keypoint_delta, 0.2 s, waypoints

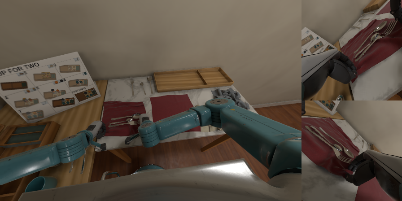R -36 547 234, -1 100 5, -13 -5 99, 16, tips 16 34 122, 21 63 124, 4 67 124. L -261 547 195, -1 100 5, 13 6 -99, 1, tips 17 -44 119, 21 -57 122, 4 -63 123. Base. Camera 1402, 0 79 61, 100 0 0

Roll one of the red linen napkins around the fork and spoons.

R499500501502500492500500505t499492502i500503501m500501500 L499500503503500491501500505t499507503i500498501m500500501 B500500500
